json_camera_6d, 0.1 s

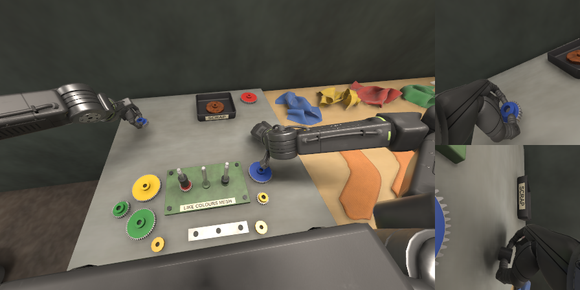R 179 -28 571, 47 15 87, -64 -62 45, 11, tips 15 22 91, 15 54 92, 5 38 53, -9 35 47, -18 35 43. L -274 -83 525, 28 50 82, 31 77 -57, 12, tips 16 -22 91, 15 -55 92, 6 -38 53, -9 -36 47, -18 -35 43. Base. Camera 454, 0 -59 -80
{"right": {"position": [0.179, -0.028, 0.571], "rotation": [-0.604, 0.773, 0.192, -0.644, -0.616, 0.453], "gripper": 0.011, "thumb": [0.015, 0.022, 0.091], "index": [0.015, 0.054, 0.092], "middle": [0.005, 0.038, 0.053], "ring": [-0.009, 0.035, 0.047], "little": [-0.018, 0.035, 0.043]}, "left": {"position": [-0.274, -0.083, 0.525], "rotation": [0.911, -0.408, -0.059, 0.306, 0.765, -0.566], "gripper": 0.012, "thumb": [0.016, -0.022, 0.091], "index": [0.015, -0.055, 0.092], "middle": [0.006, -0.038, 0.053], "ring": [-0.009, -0.036, 0.047], "little": [-0.018, -0.035, 0.043]}, "base": [0.000, 0.000, 0.000]}

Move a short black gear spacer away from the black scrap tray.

{"right": {"position": [0.179, -0.028, 0.571], "rotation": [-0.604, 0.774, 0.191, -0.645, -0.616, 0.454], "gripper": 0.013, "thumb": [0.015, 0.021, 0.091], "index": [0.015, 0.055, 0.092], "middle": [0.005, 0.037, 0.053], "ring": [-0.009, 0.036, 0.047], "little": [-0.018, 0.035, 0.043]}, "left": {"position": [-0.274, -0.084, 0.525], "rotation": [0.911, -0.409, -0.060, 0.307, 0.765, -0.566], "gripper": 0.000, "thumb": [0.017, -0.036, 0.085], "index": [0.017, -0.041, 0.084], "middle": [0.006, -0.038, 0.053], "ring": [-0.009, -0.036, 0.047], "little": [-0.018, -0.036, 0.043]}, "base": [0.000, 0.000, 0.000]}
